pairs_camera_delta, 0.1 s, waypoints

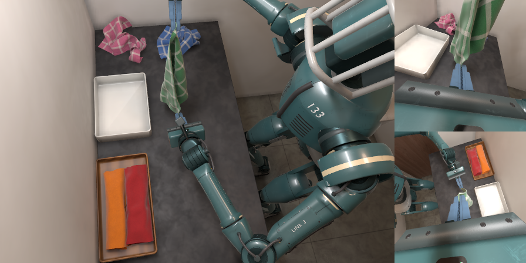R -57 -279 805, -1 86 51, -99 6 -12, 2. L -61 -48 1028, -27 -60 76, 96 -22 16, 2. Camera 1063, 6 -42 -91

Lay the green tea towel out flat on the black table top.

R: position x=+5 y=-3 z=+2 rotation rx=-0.4 ry=-0.5 rz=+0.1 grip=-1 | L: position x=+7 y=+4 z=-8 rotation rx=-3.8 ry=+1.7 rz=+0.1 grip=-2
